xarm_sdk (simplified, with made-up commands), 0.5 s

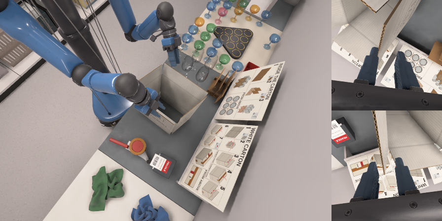R 674 38 453, 39 33 -86, -32 93 21, 30. L 521 268 436, 67 -19 -72, -23 87 -44, 30. Base. Camera 828 -118 1105, -20 26 -94, 64 76 7
right.set_servo_cartesian([673.7, 38.1, 452.7, 166.6, 27.7, -167.3])
right.set_gripper_position(274)
left.set_servo_cartesian([521.2, 268.2, 436.3, -148.5, 32.4, -146.9])
left.set_gripper_position(272)
base.move(0.0, 0.0, 0.0)

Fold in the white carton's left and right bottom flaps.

right.set_servo_cartesian([670.7, 34.8, 456.6, 172.0, 30.5, -160.7])
right.set_gripper_position(66)
left.set_servo_cartesian([551.0, 270.9, 459.0, -144.6, 29.5, -139.0])
left.set_gripper_position(633)
base.move(0.1, -0.1, 0.0)
